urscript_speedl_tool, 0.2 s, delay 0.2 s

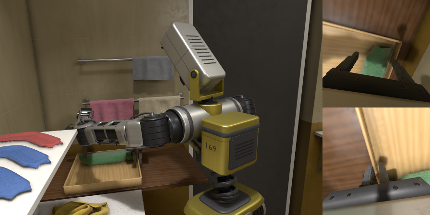R -140 539 1098, 0 100 0, -99 0 -17, 16. L -412 482 1128, -14 98 11, -18 -14 97, 97. Base. Camera 571, -1 23 97, 100 3 0

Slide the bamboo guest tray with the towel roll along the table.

speedl(in_tool([-0.003, -0.024, 0.001, 0.00, 0.00, 0.00]), a=5) # right
rq_move(255) # right
speedl(in_tool([0.000, 0.000, 0.000, 0.00, 0.00, 0.00]), a=5) # left
rq_move(30) # left
set_base([0.000, 0.000, 0.00])
